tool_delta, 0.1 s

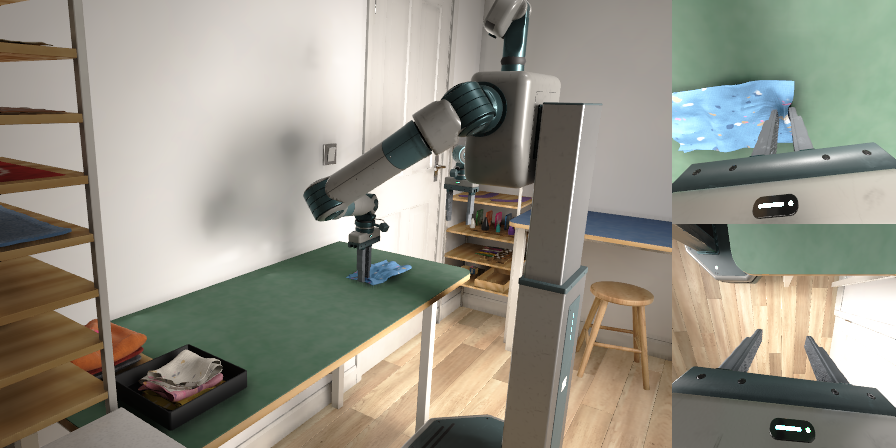R 497 467 2025, 0 100 -1, -71 0 70, 79. L 108 602 1705, 1 100 2, -60 2 -80, 20. Base. Camera 1396, 1 24 97, 100 -2 0

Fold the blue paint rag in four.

R500500500 L500495501500500500494 B500500500
